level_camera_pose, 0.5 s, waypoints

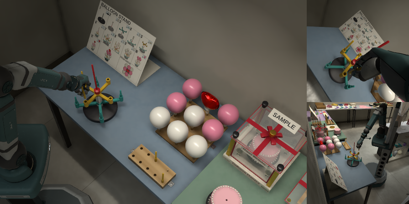R -314 1359 1018, 2 100 -3, 46 2 89, 3, tips 15 36 124, 21 55 124, 4 54 125. Base. Camera 1597, 1 82 58, 100 -1 0
R422840504502600497546502589003t500500500i500500500m500500500 B500500500

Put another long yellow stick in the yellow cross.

R421843505502600497545502589000t499508497i499496499m500495498
